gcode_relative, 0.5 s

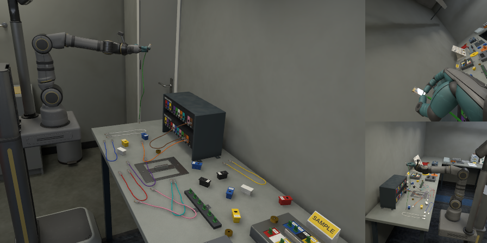R 551 -125 507, 100 8 -4, 8 -100 0, 2, tips 15 27 91, 15 47 92, 6 38 53. Base. Camera -12 -1594 706, 44 82 -36, 89 -45 5

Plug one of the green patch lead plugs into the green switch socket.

G91 G1 X-52.2 Y-81.2 Z-6.8 A-0.4 B1.0 C-0.2 S0.0
M100 (thumb) -1.0 -8.1 5.1
M100 (index) -1.6 7.0 6.0
